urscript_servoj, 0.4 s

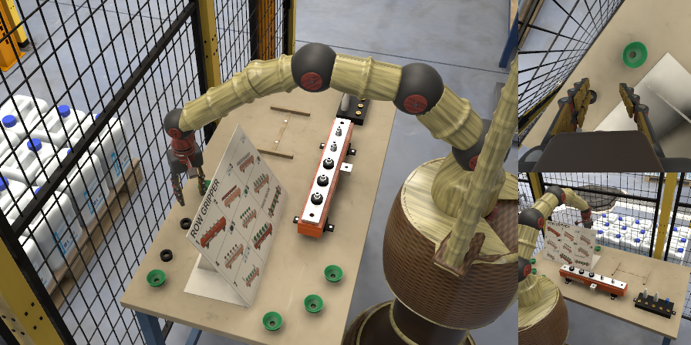R joints -25 50 22 56 -1 51 54, 716 322 901, 1 -1 -100, -47 -88 0, 55. Torso joints 303. Base. Camera -142 1054 2136, 44 -54 -72, -79 -61 -2
servoj([-0.4404, 0.8745, 0.3859, 0.9743, -0.0089, 0.8964, 0.9360])
rq_move(148)
set_torso([0.303])
set_base([0.000, 0.000, 0.0000])

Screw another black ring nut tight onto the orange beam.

servoj([-0.5107, 0.9092, 0.3793, 0.9464, -0.0014, 0.8883, 0.8115])
rq_move(147)
set_base([0.000, 0.000, 0.0001])
